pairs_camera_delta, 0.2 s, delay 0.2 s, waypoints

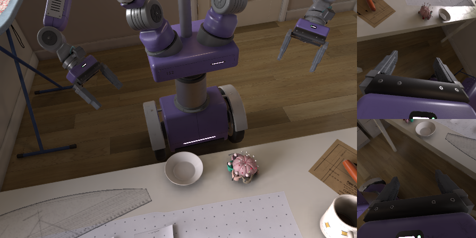R -219 -76 873, 69 70 20, -49 65 -58, 94. L 371 -179 881, -39 92 9, -90 -40 18, 94. Camera 695, -8 -67 -74

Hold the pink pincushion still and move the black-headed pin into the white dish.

R: position x=+5 y=+3 z=-3 | L: position x=-2 y=+6 z=-2 rotation rx=+0.1 ry=+0.0 rz=+0.0
